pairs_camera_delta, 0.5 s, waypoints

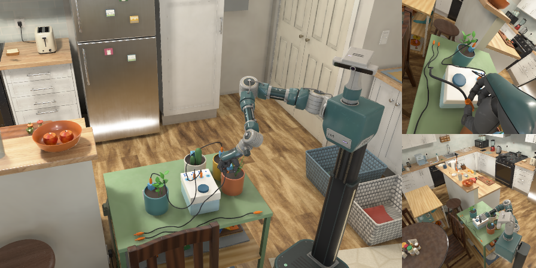R 127 189 1861, -4 90 44, -98 -11 14, 2, tips 17 34 107, 19 57 108, 7 45 63, -10 43 56, -22 42 51. Base. Camera 1374, 2 -84 -54

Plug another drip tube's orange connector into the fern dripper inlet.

position x=-32 y=-36 z=+21 rotation rx=-12.2 ry=-14.7 rz=-9.0 grip=-2 thumb thumb_x=+3 thumb_y=+24 thumb_z=-16 index index_x=+5 index_y=-22 index_z=-17 middle middle_x=+0 middle_y=+0 middle_z=-1 ring ring_x=-1 ring_y=+0 ring_z=-1 little little_x=+1 little_y=+0 little_z=+0 | base forward=+0 left=+0 turn_left=+0.0
